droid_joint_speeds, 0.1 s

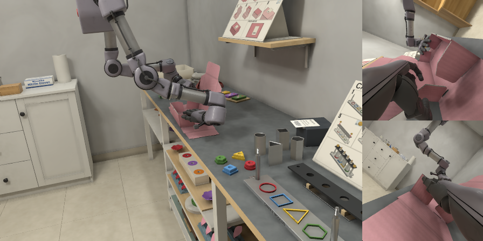R joints 12 10 59 74 -98 -116, 348 -161 799, -8 50 -86, -20 84 51, 29, tips 56 104 74, 30 143 97, 5 153 102, -20 144 97, -44 122 85. L joints -10 -1 101 56 -65 -107, 409 102 862, 52 -24 -82, -3 96 -29, 27, tips 15 -18 108, 23 -75 110, 5 -44 74, -11 -40 66, -27 -38 59. Torso joints 598. Base. Camera 49 -1466 1318, 17 93 -33, 98 -21 -8

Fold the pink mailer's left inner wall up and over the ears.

[0.01, 0.00, -0.01, 0.00, 0.00, 0.00, 0.70, 0.000, 0.000, 0.000, 0.000, 0.000, 0.000, 0.000, 0.000, 0.000, 0.000, 0.000, 0.000, 0.000, -0.010, 0.008, 0.00, -0.01, -0.03, 0.00, 0.01, -0.03, 0.81, 0.000, 0.000, 0.000, 0.000, 0.000, 0.000, 0.000, 0.000, 0.000, 0.000, 0.000, 0.000, 0.000, 0.000, 0.000, 0.000, 0.000, 0.000, 0.00]
